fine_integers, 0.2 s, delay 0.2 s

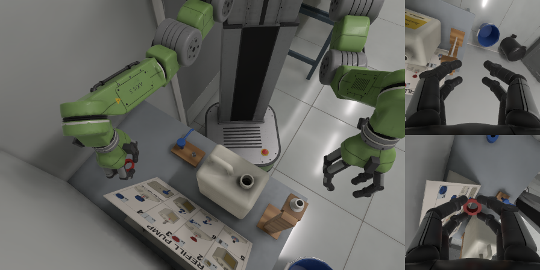R 464 -429 1012, 1 -1 -100, -99 15 -1, 15, tips 19 -16 146, 18 16 146, -18 16 146, -18 -17 146. L 542 114 1066, 33 -6 -94, 31 95 5, 40, tips 18 28 147, 18 -28 147, -18 -28 147, -18 28 147. Base. Camera 689 -198 1657, -43 -3 -90, 1 100 -4
46352,-42929,101158,-20517,23745,-204,1542,1856,-1586,14632,1842,1556,14584,-1842,1569,14607,-1842,-1669,14557,54244,11431,106560,4454,27624,-67,3953,1842,2773,14656,1842,-2780,14676,-1842,-2779,14676,-1842,2780,14676,0,0,0

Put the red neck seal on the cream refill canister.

47540,-33033,101821,-20722,23612,-29,96,1843,-1343,14543,1842,1283,14475,-1842,1247,14485,-1842,-1461,14472,54239,11435,106561,4457,27623,-66,3993,1842,2794,14660,1842,-2779,14618,-1842,-2778,14617,-1842,2780,14618,1,1,2
